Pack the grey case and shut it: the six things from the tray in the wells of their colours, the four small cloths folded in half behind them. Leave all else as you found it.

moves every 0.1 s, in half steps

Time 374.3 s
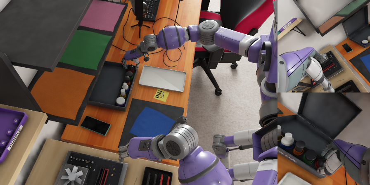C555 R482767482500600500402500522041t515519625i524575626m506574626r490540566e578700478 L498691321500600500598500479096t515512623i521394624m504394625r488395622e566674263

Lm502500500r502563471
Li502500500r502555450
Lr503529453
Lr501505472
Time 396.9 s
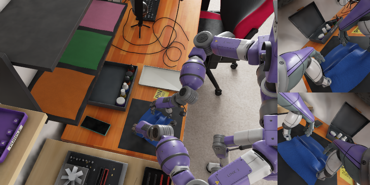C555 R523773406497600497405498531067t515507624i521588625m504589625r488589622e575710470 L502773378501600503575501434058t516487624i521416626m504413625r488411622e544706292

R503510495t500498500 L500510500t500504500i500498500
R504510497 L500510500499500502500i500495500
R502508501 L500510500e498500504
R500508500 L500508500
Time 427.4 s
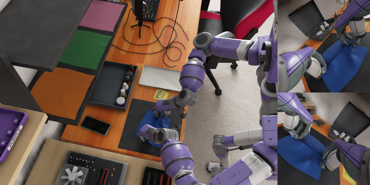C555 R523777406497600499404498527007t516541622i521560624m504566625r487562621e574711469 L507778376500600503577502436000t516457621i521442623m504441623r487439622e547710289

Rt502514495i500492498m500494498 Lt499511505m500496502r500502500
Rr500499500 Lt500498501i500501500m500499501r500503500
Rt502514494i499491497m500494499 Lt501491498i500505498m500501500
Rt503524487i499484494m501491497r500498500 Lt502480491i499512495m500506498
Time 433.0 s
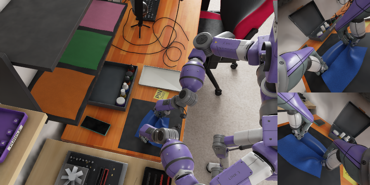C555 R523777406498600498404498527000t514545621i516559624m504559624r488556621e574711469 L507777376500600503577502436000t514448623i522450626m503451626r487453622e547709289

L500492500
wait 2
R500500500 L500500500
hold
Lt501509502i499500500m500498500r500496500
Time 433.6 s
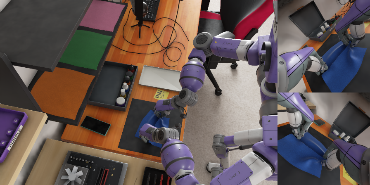C555 R523777406498600498404498527000t514545621i516559624m504559624r488556621e574711469 L507776376500600503577502436000t514448623i522450626m503451626r487453622e547709289

Lt500510501i500499500
Li501500500
Lt500503499i501504499m500499500
Lt501487493i499512496m500503498
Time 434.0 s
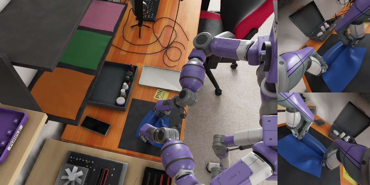C555 R523777406498600498404498527000t514545621i516559624m504559624r488556621e574711469 L507776376500600503577502436000t514452622i523448626m503451625r487449622e547709289

Lt501490495i499510497m500502499
Lt500494497i499506498m500500499r500499500
L500498500t499505500i500497501m499493501r500492501
L500496500t499522502i500483503m498482503r500482501
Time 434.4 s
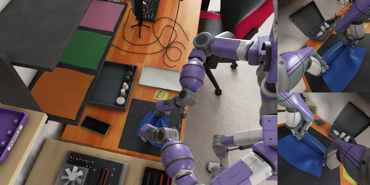C555 R523777406498600498404498527000t514545621i516559624m504559624r488556621e574711469 L507776376500600503577502436000t514451621i525450626m503451624r487447622e547709289

L500494500t498530502i501477503m498479503r500479500
L499494502t500526502i500479502m500486500
L499494502502500501500i499489499m501490500
Lt501504500i499492498m501494499
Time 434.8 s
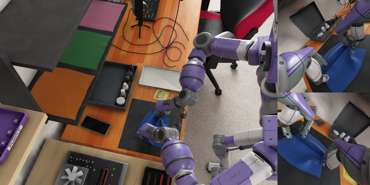C555 R523777406498600498404498527000t514545621i516559624m504559624r488556621e574711469 L507774376500600503577502436035t513480623i524431629m502430626r487427622e547708288

L500496500i498492498m501495500
L502494501i499496498m501498499
L502494501t501499501i499499499
L500496500i499501499
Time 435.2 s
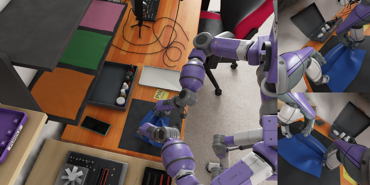C555 R523777406498600498404498527000t514545621i516559624m504559624r488556621e574711469 L507773376500600504577503436040t513481623i522426626m503426626r487426622e547708288

L498496499502500501500t502499501i499501499m501501499
L500494500m501501500
hold
L499496502
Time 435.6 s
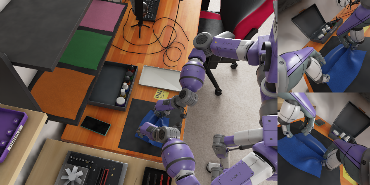C555 R523777406498600498404498527000t514545621i516559624m504559624r488556621e574711469 L507772376499600505577504436038t515480624i521427625m504427625r487426622e547708288

hold
hold
hold
L500506500
L500512500
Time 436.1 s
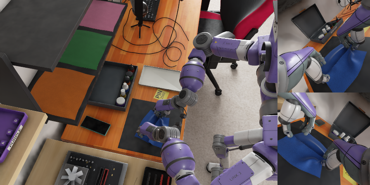C555 R523777406498600498404498527000t514545621i516559624m504559624r488556621e574711469 L507772376499600505577504436038t515480624i521427625m504427626r487426622e547708288

L500514500
L500514500
L500514500
L500514500
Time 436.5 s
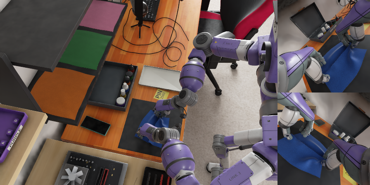C555 R523777406498600498404498527000t514545621i516559624m504559624r488556621e574711469 L507775376499600505577504436038t515480624i521427625m504427626r487426622e547709288

L500510500
L500506500
L500506500
hold
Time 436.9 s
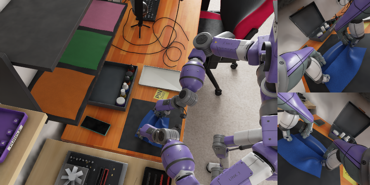C555 R523777406498600498404498527000t514545621i516559624m504559624r488556621e574711469 L507777376499600505577504436038t515480624i521427625m504427626r487426622e548710289

L500506500
L500508500
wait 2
Li500501500m500501500r500503500
Lt501492499i499505499m500503499r500506500
Lt501484497i499509498m500505498
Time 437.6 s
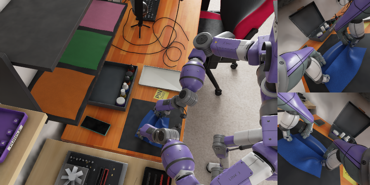C555 R523777406498600498404498527000t514545621i516559624m504559624r488556621e574711469 L507777377499600504577503436037t515480624i521429625m504428625r487429622e547710289

Lt502480496i499510498m500506498
Lt503472492i500512497m500507498r500502499
Li500510498m500506499r500503500
Lt499511504i501494502m500497502r501500500
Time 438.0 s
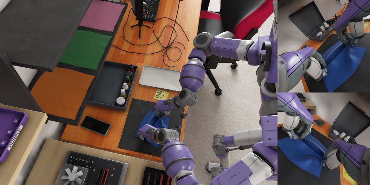C555 R523777406498600498404498527000t514545621i516559624m504559624r488556621e574711469 L507778377499600504577503436003t517456618i521440623m504435623r487433622e548711289

Lt498511505i500496502m500498502r500504500
Lt499505503i500500501m500499501r500504500
Lt500497500m500501501r500505500
Lt500498500
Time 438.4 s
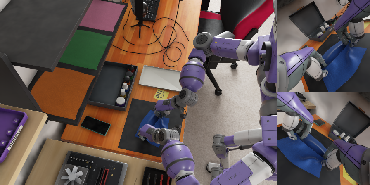C555 R523777406498600498404498527000t514545621i516559624m504559624r488556621e574711469 L507777377499600505577504436012t516464622i521439624m504435624r487438622e548710289

Lt500493498i500504499m500503500r500502500
Lt500493498i500505499r500502500
Lt501488496i500508498m500505499
Lt501489496i500508498m500505499r500502500
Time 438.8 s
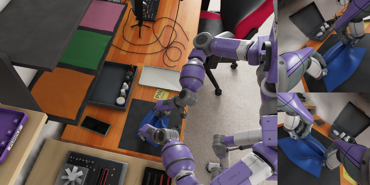C555 R523777406498600498404498527000t514545621i516559624m504559624r488556621e574711469 L507777377499600505577504436004t516458621i521442624m504437624r488440622e548711289

Lr500502500
Lt501494498i499506498r500502500
Lt500496499i499505499r500502500
Lt500499500i500503499m500502500
Lt500502501i500502500m500501500
Lt501493498i500506498m500504499r500501500
Lt502481491i499513495m500507497
Lt504472485i499519492m501510496
Lt504472484m501510496r500501500
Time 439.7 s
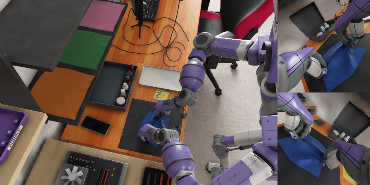C555 R523777406498600498404498527000t514545621i516559624m504559624r488556621e574711469 L507777377499600505577504436001t516457622i521442625m504440624r488444622e548710289

hold
Lt504472484i499520491m500510496r500501500
Lr500501500
L501504498t503471484i498521491m500511496r500501500
Lr500502500
hold
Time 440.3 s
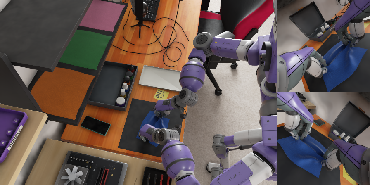C555 R523777406498600498404498527000t514545621i516559624m504559624r488556621e574711469 L507777376499600505577504436000t517456622i523442625m504443624r488446622e548710289

Lt503471484i497522490m501509496
hold
Lr500501500
Li500523490
L497504496
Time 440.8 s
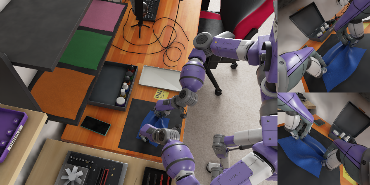C555 R523777406498600498404498527000t514545621i516559624m504559624r488556621e574711469 L507777377499600505577504436000t515456622i520442625m503443624r488447622e548710289

R500496500 L497500496
R500494500 L501498498t504471483m501510496
R497492501 L500496500t503470483
R499492502 L500492500
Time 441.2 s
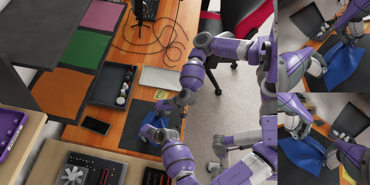C555 R523776406498600498404498527000t514545621i516559624m504559624r488556621e574710469 L507777376499600505577504436000t517456622i522442625m504444625r488448622e548710288

R500492500 L500490500i497523489r500501500
R500494500 L500492500i497524489m501510495
R500494500 L500492500
R500490500 L500490500
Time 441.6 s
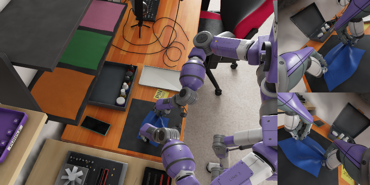C555 R523775406498600498404498527000t514545621i516560624m504559624r488556621e574710469 L507775376499600505577504436000t517455622i523442626m504445624r488448622e548709288

R500486500 L500486500
R500484500 L500484500
R500484500 L500484500
R500482500 L500482500
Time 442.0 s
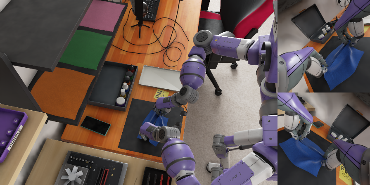C555 R523772406498600498404498527000t514545621i516560624m504559624r488556621e574708470 L507772376499600505577504436000t517455622i523442626m505445624r488448622e547708287

R500482500 L500482500
R500482500 L500482500e496486498
R500484500 L500484500e496486498
R500488500 L500488500e496490498
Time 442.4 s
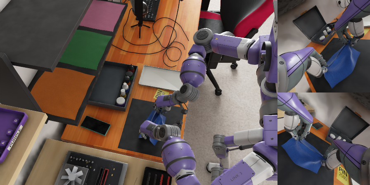C555 R523768406498600498404498527000t514545621i516560624m504559624r488556621e574706470 L507768376499600505577504436000t517455622i523442626m505445624r488448622e547705287

R500494500
L500498500
hold
hold
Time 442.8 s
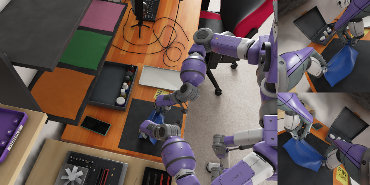C555 R523767406498600498404498527000t514545621i516560624m504559624r488556621e573706471 L507767376499600505577504436000t517455622i523442626m505445624r488448622e546705287

hold
hold
R500488500 L500488500
R500474500 L500474500
R500468500 L498468499
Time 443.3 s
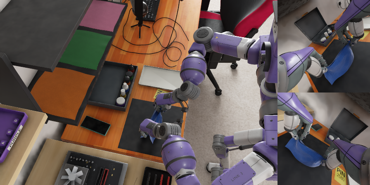C555 R523764406498600498404498527000t514545621i516560624m504559624r488556621e573704471 L507764376499600505577504436000t517455622i523442626m505445624r488448622e546704286

R502470501 L499470497
R499470502 L501470498
R499470502 L500470500
R498466508 L500468504
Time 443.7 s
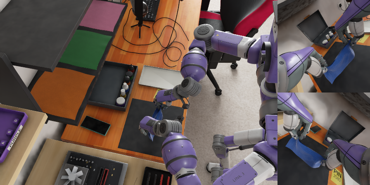C555 R523757406498600498404498527000t514545621i516560624m504559624r488556621e573701472 L507757376499600505577504436000t517455622i523442626m505445624r488448622e546701285

R497462514500498500500 L500464509500498500500
R497462519 L500460513500496500500
R497462519 L500462513500496500500
R495462518500498500500 L499462511
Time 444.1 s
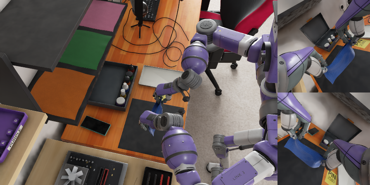C555 R522748410497600498403498526000t514545621i516559624m504559624r488556621e574696475 L507748379499600505578504438000t517455622i523442626m505445624r488448622e544698287

R495464518 L500464513500498500500e489478512
R494472528500496500500 L498470524500494500500
R491478538500496500500 L500478534500492500500
R490482547501496498500 L499482540500494500500
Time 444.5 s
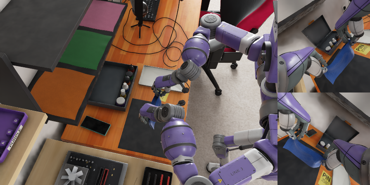C555 R520742417498600498403498523000t514545621i516559624m504559624r488556621e578692480 L507742385499600505581504441000t517455622i523442626m505445624r488448622e541695292

R491482545501494498500 L499482540500494500500
R489482544500494500500 L499482538500494500500
R489482544500494500500 L499482538499492502500
R489482544500494500500 L499482540499492502500
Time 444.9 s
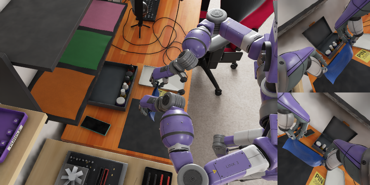C555 R518738427498600498402499518000t514545621i516559624m504559624r488556621e585689486 L507738393498600504584504446000t517455622i523442626m505445624r488448622e537694301

R491484545500494500500 L499482540500494500500
R492488544 L499488538500494500500
R492494544500498500500 L500496541500496500500e488492543
R492498544500496500500 L499500540500496500500
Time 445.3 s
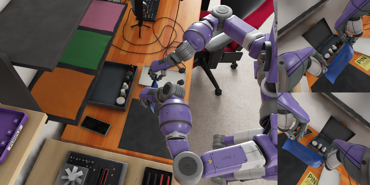C555 R516736436498600498401499515000t514545621i516559624m504559624r488556621e592687490 L506736402498600504586504449000t517455622i523442626m505444624r488448622e534693310

R492498544 L500498541500496500500
R493498542500498500500 L501498539500496500500
R492498544500496500500 L499498540500496500500
R494500545500496500500 L499498540500494500500
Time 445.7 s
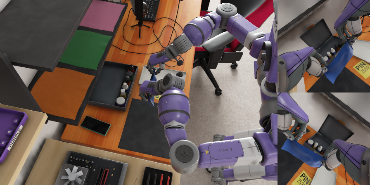C555 R515736445498600498401499512000t514545621i516559624m504559624r488556621e597687493 L506736411498600504588503452000t517455622i523442626m505444624r488448622e532693320

R494500540 L500498537
R496498525 L501498523
R498498508
hold
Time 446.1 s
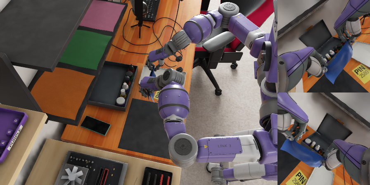C555 R514735450498600498401499512000t514545621i516559624m504559624r488556621e600687494 L507736415498600504588504453000t517455622i523442626m505444624r488448622e532693326

hold
R502500501500498500500
hold
R500500500
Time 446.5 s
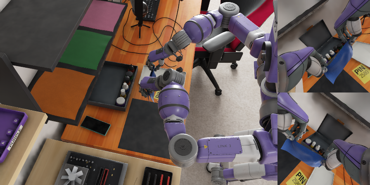C555 R514735450498600498401499511000t514545621i516559624m504559624r488556621e600687494 L507736415498600504588504453000t517455622i523442626m505444624r488448622e532693326

hold
hold
hold
hold
